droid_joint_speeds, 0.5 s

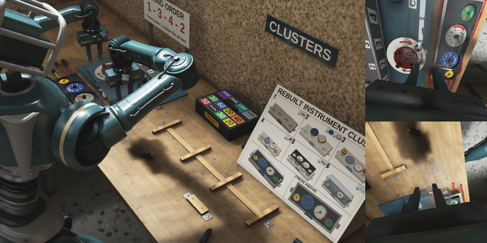R joints 111 24 -102 106 -73 82 19, 402 -52 150, 0 0 -100, -86 51 0, 31. L joints 92 35 -81 72 -92 101 -83, 564 229 151, 0 1 -100, -87 50 1, 31. Torso joints 369. Base. Camera -588 -921 1049, 67 43 -61, 54 -84 0

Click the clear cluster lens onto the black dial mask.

[0.00, 0.00, 0.00, 0.00, 0.00, 0.00, 0.00, 0.85, 0.00, 0.00, 0.00, 0.00, 0.00, 0.00, 0.00, 0.85, 0.000, -0.007, 0.049, 0.261]
